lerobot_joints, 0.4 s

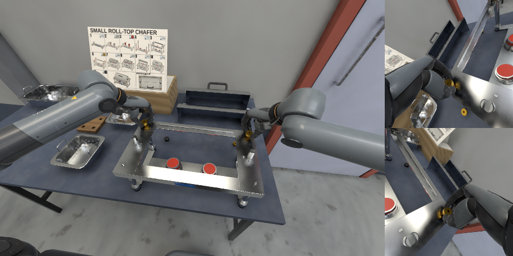R joints 54 83 -59 133 58 -55 49, 530 -159 192, 1 0 -100, 91 42 1, 16, tips 16 32 122, 25 66 124, 6 63 123, -13 40 61. L joints 24 76 -21 123 75 -63 10, 544 252 188, -2 2 -100, -82 58 3, 16, tips 18 -32 123, 25 -64 123, 6 -65 124, -13 -41 58. Torso joints 626. Base. Camera 129 9 602, 70 8 -71, 12 -99 0
{"right_j1.pos": 53.8, "right_j2.pos": 82.7, "right_j3.pos": -58.7, "right_j4.pos": 133.2, "right_j5.pos": 58.4, "right_j6.pos": -55.0, "right_j7.pos": 48.7, "right_grip.pos": 17, "right_thumb_x.pos": 15.9, "right_thumb_y.pos": 31.6, "right_thumb_z.pos": 122.3, "right_index_x.pos": 25.2, "right_index_y.pos": 65.6, "right_index_z.pos": 124.1, "right_middle_x.pos": 5.6, "right_middle_y.pos": 63.4, "right_middle_z.pos": 123.4, "right_ring_x.pos": -13.2, "right_ring_y.pos": 40.2, "right_ring_z.pos": 60.8, "left_j1.pos": 24.1, "left_j2.pos": 76.1, "left_j3.pos": -21.3, "left_j4.pos": 122.9, "left_j5.pos": 75.1, "left_j6.pos": -63.1, "left_j7.pos": 10.1, "left_grip.pos": 17, "left_thumb_x.pos": 18.1, "left_thumb_y.pos": -31.7, "left_thumb_z.pos": 122.7, "left_index_x.pos": 25.1, "left_index_y.pos": -64.1, "left_index_z.pos": 123.3, "left_middle_x.pos": 5.6, "left_middle_y.pos": -64.6, "left_middle_z.pos": 123.8, "left_ring_x.pos": -13.3, "left_ring_y.pos": -40.6, "left_ring_z.pos": 58.4, "t1.pos": 625.6, "forward.pos": 0.0, "left.pos": 0.0, "turn_left.pos": 0.0}

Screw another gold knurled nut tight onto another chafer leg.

{"right_j1.pos": 56.5, "right_j2.pos": 64.8, "right_j3.pos": -60.8, "right_j4.pos": 131.1, "right_j5.pos": 42.2, "right_j6.pos": -96.9, "right_j7.pos": 99.4, "right_grip.pos": 11, "right_thumb_x.pos": 16.1, "right_thumb_y.pos": 32.3, "right_thumb_z.pos": 122.5, "right_index_x.pos": 25.2, "right_index_y.pos": 66.5, "right_index_z.pos": 124.1, "right_middle_x.pos": 5.6, "right_middle_y.pos": 63.9, "right_middle_z.pos": 123.4, "right_ring_x.pos": -13.3, "right_ring_y.pos": 40.2, "right_ring_z.pos": 61.0, "left_j1.pos": 37.7, "left_j2.pos": 66.1, "left_j3.pos": -23.6, "left_j4.pos": 102.0, "left_j5.pos": 103.7, "left_j6.pos": -83.9, "left_j7.pos": -49.6, "left_grip.pos": 3, "left_thumb_x.pos": 17.2, "left_thumb_y.pos": -31.7, "left_thumb_z.pos": 122.7, "left_index_x.pos": 25.1, "left_index_y.pos": -63.6, "left_index_z.pos": 123.5, "left_middle_x.pos": 5.6, "left_middle_y.pos": -63.8, "left_middle_z.pos": 123.9, "left_ring_x.pos": -13.4, "left_ring_y.pos": -40.4, "left_ring_z.pos": 58.5, "t1.pos": 625.6, "forward.pos": 0.0, "left.pos": 0.0, "turn_left.pos": 0.0}
